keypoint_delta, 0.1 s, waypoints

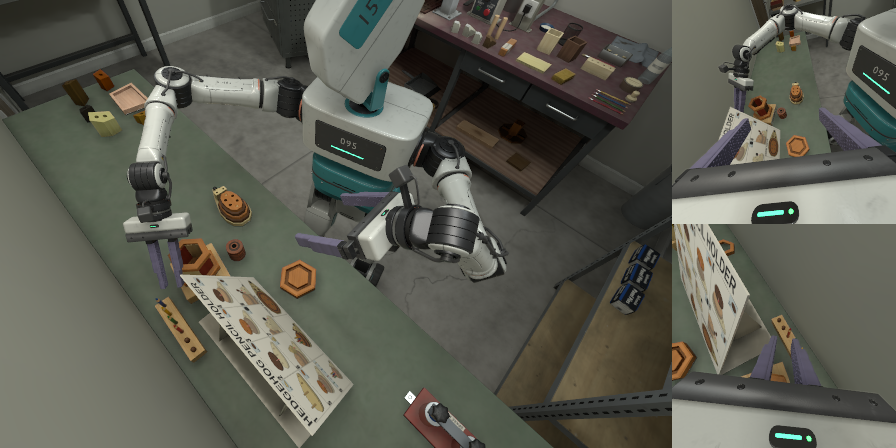R -349 760 303, 10 77 -63, -99 1 -15, 27. L 18 523 348, -66 60 45, 62 10 78, 128. Base. Camera 1789, 6 84 54, 100 -7 0

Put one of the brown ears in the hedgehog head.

R475518465521493504524492491 L500500499501499501499501502 B500500500
